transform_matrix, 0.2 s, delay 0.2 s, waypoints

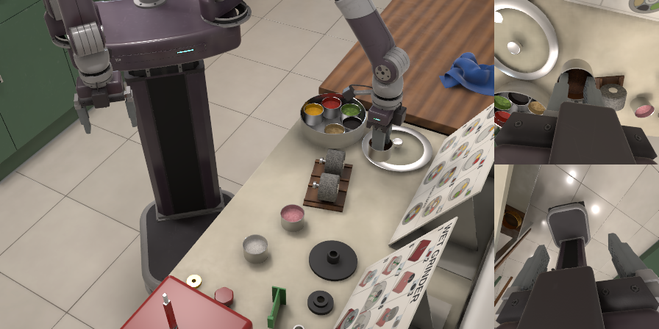R 327 -123 256, 0 0 -100, 0 -100 0, 94. L 404 505 134, 1 1 -100, 75 -66 0, 27. Camera 1374 61 1070, -72 8 -69, 17 98 -5
right matrix: 1.000 0.000 -0.003 0.327 0.000 -1.000 -0.002 -0.123 -0.003 0.002 -1.000 0.256; gripper: 0.094
left matrix: 0.665 0.747 0.009 0.404 0.747 -0.665 0.010 0.505 0.014 0.000 -1.000 0.134; gripper: 0.027

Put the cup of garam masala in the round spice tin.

right matrix: 1.000 -0.008 -0.002 0.327 -0.008 -1.000 0.000 -0.123 -0.002 0.000 -1.000 0.256
left matrix: 0.661 0.751 0.000 0.318 0.751 -0.661 0.003 0.462 0.002 -0.002 -1.000 0.136; gripper: 0.028
